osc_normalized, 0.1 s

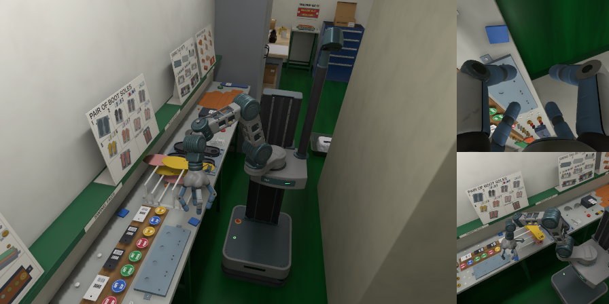R 568 -286 1008, 36 13 -92, 83 41 38, 68, tips 0 -45 157, 46 0 157, 0 42 157, -42 0 157. Base. Camera 1372 -45 1855, -82 -13 -56, -19 98 5

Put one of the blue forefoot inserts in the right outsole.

[-0.081, -0.048, -0.132, -0.041, 0.110, -0.007, 0.22, 0.000, 0.000, 0.000, -0.006, 0.000, 0.000, 0.000, 0.000, 0.000, 0.000, 0.000, 0.000, 0.000, 0.000, 0.000]
